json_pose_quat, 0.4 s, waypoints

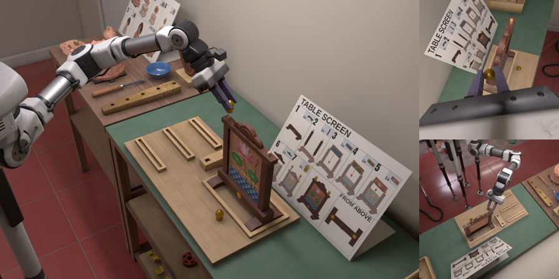R 682 -422 333, 6 -64 -77, -100 -10 0, 24. Base. Camera -207 -950 1043, 64 43 -63, 56 -83 0
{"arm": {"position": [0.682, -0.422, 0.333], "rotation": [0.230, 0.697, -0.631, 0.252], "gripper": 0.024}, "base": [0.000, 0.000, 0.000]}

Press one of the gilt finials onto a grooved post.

{"arm": {"position": [0.681, -0.423, 0.328], "rotation": [0.230, 0.695, -0.632, 0.252], "gripper": 0.000}}
